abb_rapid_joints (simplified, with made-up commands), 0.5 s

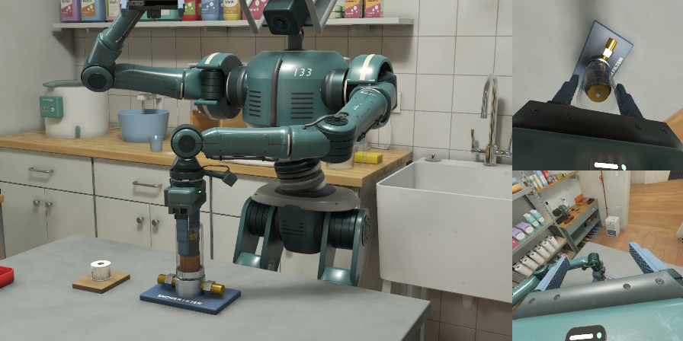R joints 98 56 -36 121 -92 82 36, 410 -171 585, 77 52 -36, 56 -83 -1, 110. L joints 76 3 -78 61 -108 92 -18, 536 -9 121, 0 0 -100, 96 27 0, 66. Torso joints 441. Base. Camera 1613 688 528, -87 -44 -20, -45 89 0
T_ROB_R: MoveAbsJ [98.1,56.4,-35.6,121.2,-92.1,82.2,35.7], v10, fine, tool0;
T_ROB_R: g_MoveTo 110.0;
T_ROB_L: MoveAbsJ [75.6,3.3,-78.3,60.9,-107.8,92.4,-18.4], v10, fine, tool0;
T_ROB_L: g_MoveTo 66.5;
Set_torso [441.2];
Set_base [0.0,0.0,0.0];

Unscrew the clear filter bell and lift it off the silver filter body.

T_ROB_L: MoveAbsJ [77.7,3.6,-82.0,60.8,-104.2,90.3,-77.0], v30, fine, tool0;
Set_base [-0.1,-0.2,0.0];
